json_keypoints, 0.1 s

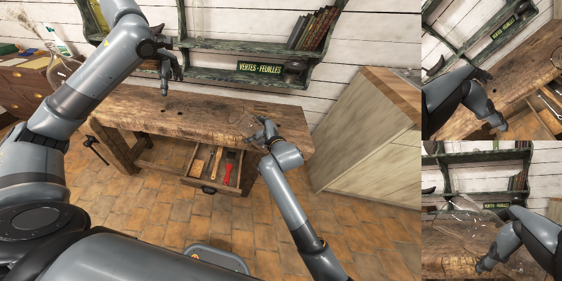R 616 -49 875, 48 60 -64, 87 -27 40, 96, tips 17 -14 121, 29 103 124, 6 95 125, -17 96 122. L 570 270 1064, 0 0 -100, -100 0 0, 96, tips 17 13 122, 29 -106 123, 6 -107 125, -18 -107 121. Camera 128 19 1307, 65 16 -74, 24 -97 0
{"right": {"points": [558.2, -121.7, 951.5, 565.3, -33.3, 852.0, 666.7, -65.1, 898.5], "thumb": [16.8, -14.1, 121.0], "index": [28.8, 103.4, 124.4], "middle": [5.6, 95.3, 125.3], "ring": [-17.0, 96.1, 122.0]}, "left": {"points": [570.0, 270.4, 1184.5, 511.9, 270.5, 1064.6, 627.9, 270.4, 1064.4], "thumb": [16.9, 12.7, 121.9], "index": [29.1, -106.0, 123.5], "middle": [5.6, -106.9, 124.6], "ring": [-18.0, -107.0, 121.0]}}

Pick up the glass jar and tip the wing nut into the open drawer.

{"right": {"points": [544.0, -111.7, 940.6, 557.0, -41.9, 831.3, 646.0, -62.0, 876.5], "thumb": [15.8, 4.9, 123.8], "index": [27.7, 83.4, 128.7], "middle": [5.6, 77.9, 123.7], "ring": [-17.0, 89.6, 122.7]}, "left": {"points": [569.3, 270.4, 1184.8, 511.3, 270.5, 1064.8, 627.3, 270.4, 1064.8]}}
